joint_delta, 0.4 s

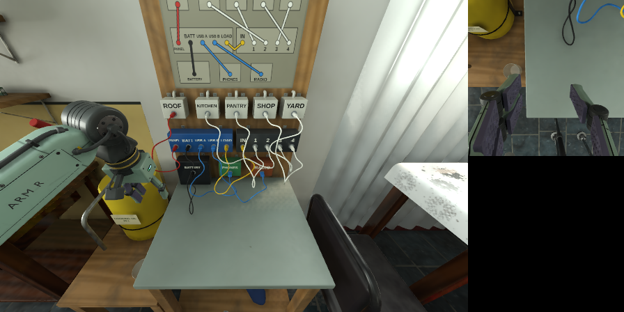R joints -100 102 59 117 -110 -98 -23, 569 240 241, 25 0 -97, 0 -100 0, 60. Torso joints 608. Base. Head 0 33. Camera 245 0 579, 84 0 -54, 0 -100 0

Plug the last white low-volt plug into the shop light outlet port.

R498497504504504502499500 E500500
